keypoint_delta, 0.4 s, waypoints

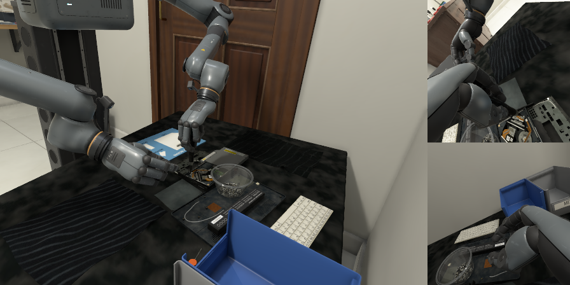R -83 318 511, 72 50 48, 56 -1 -83, 8, tips 17 29 123, 25 64 125, 6 44 75, -13 40 67. L -42 343 677, 4 100 -5, 51 2 86, 8, tips 16 -34 123, 24 -57 124, 6 -59 124, -14 -43 56. Base. Camera 960, 3 44 90, 100 -7 0

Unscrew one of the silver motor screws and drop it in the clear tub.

R501501500497498505502498498t500500500i500500500m500500500r500500500 L499500497491501503520501510t505465483i499518492m500520488r500500500 B500500500
